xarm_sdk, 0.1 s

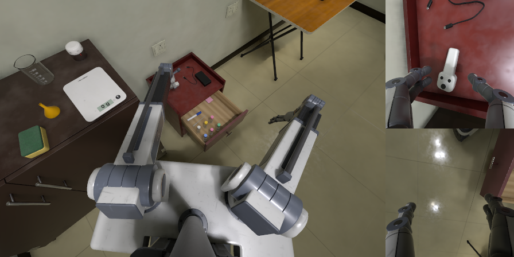R 446 -468 328, 0 1 -100, 55 84 0, 126, tips 0 -75 146, 12 74 147, -12 74 147. L 777 222 258, 42 6 -91, -71 -60 -37, 68, tips 0 43 146, 12 -42 147, -12 -42 147. Camera 21 5 1158, 41 4 -91, 9 -100 0
right.set_servo_cartesian([446.1, -468.1, 327.6, 179.7, -0.3, 146.8])
right.set_gripper_position(850)
right.move_thumb(0.0, -74.9, 145.6)
right.move_index(11.5, 73.6, 146.7)
right.move_middle(-11.5, 73.6, 146.7)
left.set_servo_cartesian([776.7, 222.4, 258.5, -158.1, -12.1, -54.8])
left.set_gripper_position(458)
left.move_thumb(0.0, 43.3, 145.6)
left.move_index(11.5, -41.8, 146.5)
left.move_middle(-11.5, -41.8, 146.5)

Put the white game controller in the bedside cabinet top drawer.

right.set_servo_cartesian([445.6, -468.4, 311.3, 179.7, -0.3, 146.8])
left.set_servo_cartesian([776.7, 222.3, 259.0, -158.0, -12.1, -54.8])
left.move_thumb(0.0, 43.1, 145.6)
left.move_index(11.5, -41.6, 146.9)
left.move_middle(-11.5, -41.6, 146.9)
